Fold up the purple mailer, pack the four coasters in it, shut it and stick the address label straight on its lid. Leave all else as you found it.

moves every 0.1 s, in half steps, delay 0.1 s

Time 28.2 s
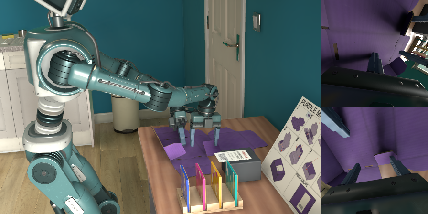C519 R533685664490600498598510517085e491615609 L514692681511574434511433426000e449630760

R537490471499500506500
R530502466499500504510
R516512467
R502514472500500502500
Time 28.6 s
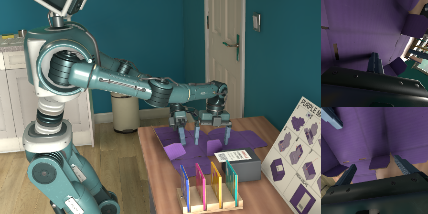C519 R540682657487599498598513518110e492613610 L514692681511574434511433426000e449630760

R484510482
R472498490
R469488493
R468480495
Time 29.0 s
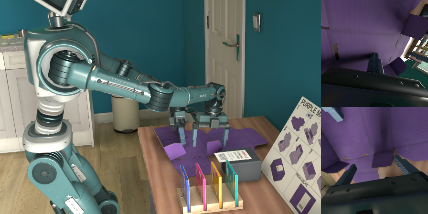C519 R537682654487599498598513518110e492614603 L514692681511574434511433426000e449630760

R462480494
R459482493e500492465
R455486492
R455492492
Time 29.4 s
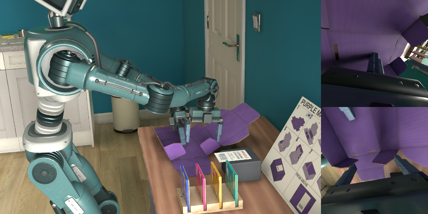C519 R530675653489599498598511518110e492612595 L514692681511574434511433426000e449629760

R455500492
R455504492
R457510492
R461516493
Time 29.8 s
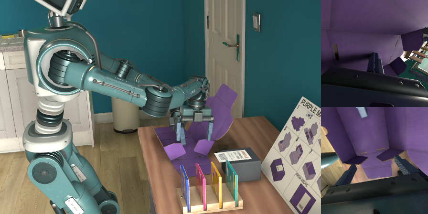C519 R521673651489599498598511518110e491613588 L514692681511574434511433426000e449629760

R464524494500500498500
R473530494502500490500
R484528498
R498526502500500502487
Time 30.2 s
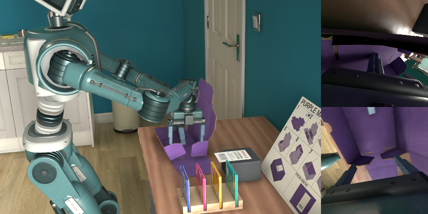C519 R515676650496600500598504518110e489615582 L514692681511574434510433426000e449629760

R503526505
R505530505499500506477
R503532505500498502500
R501534504500498498481
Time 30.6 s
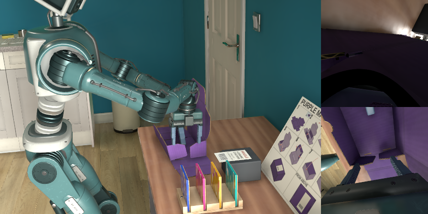C519 R516677651495600500598505517084e489615582 L514692681511574434510433426000e449629759

hold
hold
hold
hold
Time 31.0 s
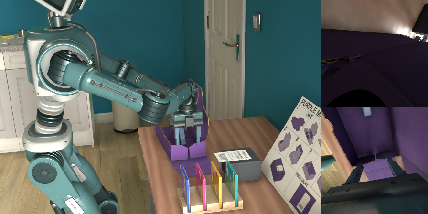C519 R517677651499600501599501517070e489615582 L514692681511574434510433426000e449629760

hold
R492528500499498506504 L497512505507494504500
R494530501497498505508 L496486516507490504500
R492532500 L483482549511492505500e484468544
L467488585513496505500
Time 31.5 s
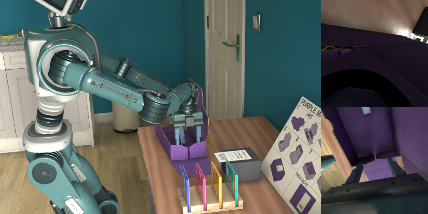C519 R517678651499600500598501517070e489616582 L513690683513577437514436425000e449628761

L457498601515500505500
L454502603516500504500
R494536501499500506500 L454502603516500504500
L453502600517500506500
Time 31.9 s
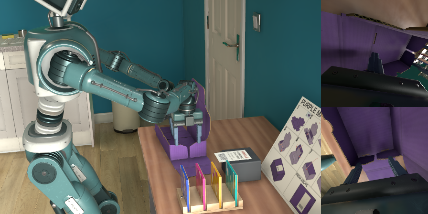C519 R517677651499600500598501518076e489615582 L504689704512583446517445418000e440621774

L445502590519502506500e452460542
R494536499 L434504575520502504500
L427506551514500503500
L421506521
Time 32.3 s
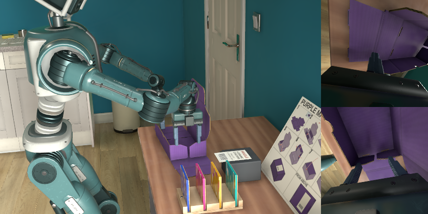C519 R517677651498600500598501517076e489615583 L491689722509590458518457412000e429613783

L429504486
L441506460
L476504441
L516504438
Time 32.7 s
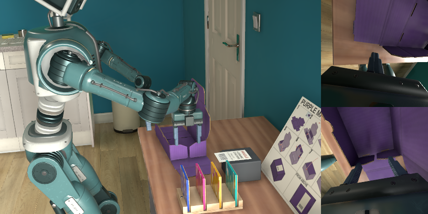C519 R517677651498600500598502517076e489615583 L477690719509591459518458411000e420610787

L563502459
L589502485e566516470
L590502490
L577502478
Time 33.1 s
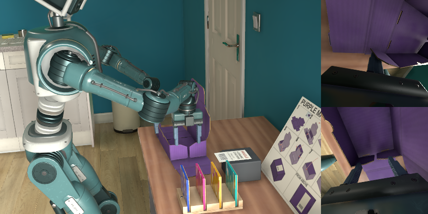C519 R517677651498600500598502517076e489615583 L490689711508591459518458411000e430615782

L560502460
L545502445
L524504438
L508504438
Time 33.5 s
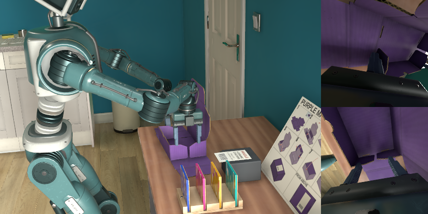C519 R517677651498600500598502517076e489615583 L500689702508591459518458411000e441619774

L494502445
L483502455
L482502469
L487504483
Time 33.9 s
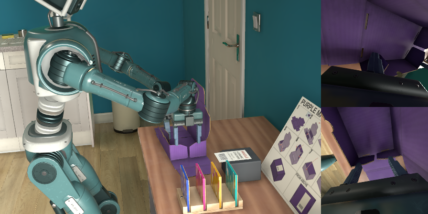C519 R517677651498600500598502517076e489615583 L498689691509591459518458411000e445622769

L495504493
L503504503498500500500
L526502528496500491500
L548502558494500480500
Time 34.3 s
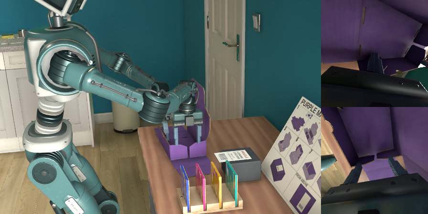C519 R517677651498600500598502517076e489615583 L498689690510590458518457412000e445622769

L548502580489502475500
L535502592486504472500e442482547
L525500600484504470500e437480545
L524500602486504470500
